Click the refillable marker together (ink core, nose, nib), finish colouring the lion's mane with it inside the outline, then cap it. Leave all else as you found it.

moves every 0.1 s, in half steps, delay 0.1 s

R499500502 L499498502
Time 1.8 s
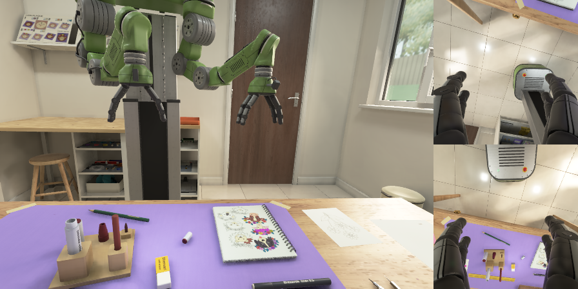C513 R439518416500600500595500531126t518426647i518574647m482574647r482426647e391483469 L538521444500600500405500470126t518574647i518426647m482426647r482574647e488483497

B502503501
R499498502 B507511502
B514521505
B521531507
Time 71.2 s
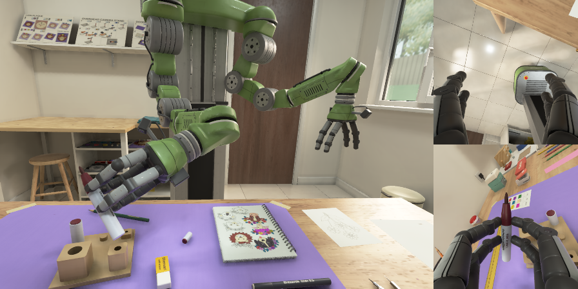C513 R451541329423536448468549581013t519487646i518516646m482515646r482486646e465514430 L608541438500600500408500461126t518574647i518426647m482426647r482574647e553503486

R450508485551500547500
R460506487543500537500
R472506491531500525500
R484500498516502512500
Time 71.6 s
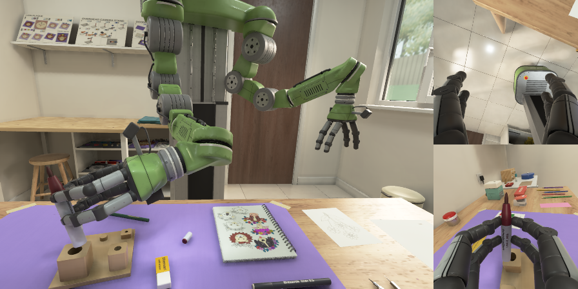C513 R441542326413526459459505591013t519487646i518516646m482515646r482486646e466512421 L608541438500600500408500461126t518574647i518426647m482426647r482574647e553503486

hold
R500498502
hold
hold
R502506502504498498500i501479491m501483493r501517493
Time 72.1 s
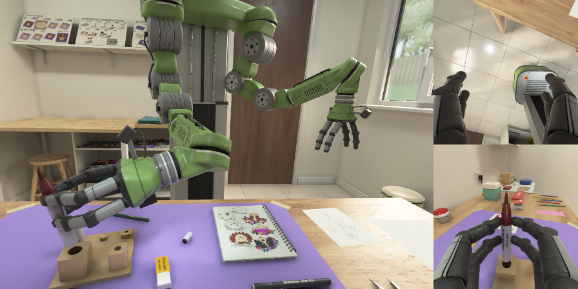C513 R440542326411524460459500591013t519487646i518516646m482515646r482486646e466511421 L608541438500600500408500461126t518574647i518426647m482426647r482574647e553503486

R506514502
R504514502502500500500
R500510502
R498506502
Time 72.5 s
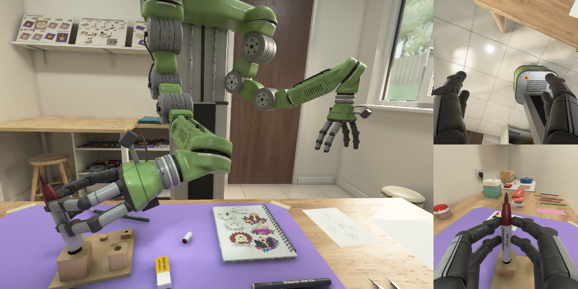C513 R441545326412526460459498591013t519487646i518516646m482515646r482486646e467511420 L608541438500600500408500461126t518574647i518426647m482426647r482574647e553503486

R496504500
R496504500
R500504502
hold
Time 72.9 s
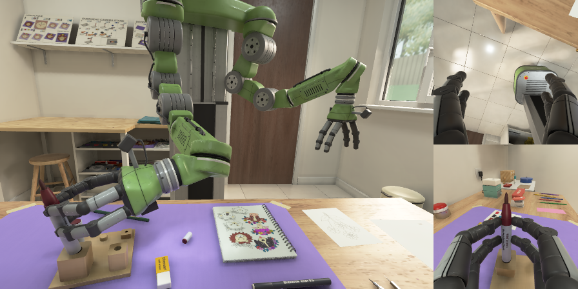C513 R440547326412526461459498591013t519487646i518516646m482515646r482486646e467512420 L608541438500600500408500461126t518574647i518426647m482426647r482574647e553503486

hold
hold
R506502504496500512500
R512506508491500522500
